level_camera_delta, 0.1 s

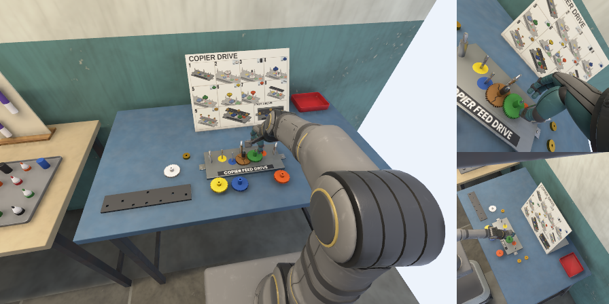R 99 491 492, 1 100 4, -17 -4 98, 33, tips 13 17 104, 20 62 105, 5 62 105. Base. Head -9 47. Camera 574, 0 73 69, 100 0 0

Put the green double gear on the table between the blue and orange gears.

R496500504501500500501t500500500i500500500m500500500 B500500500
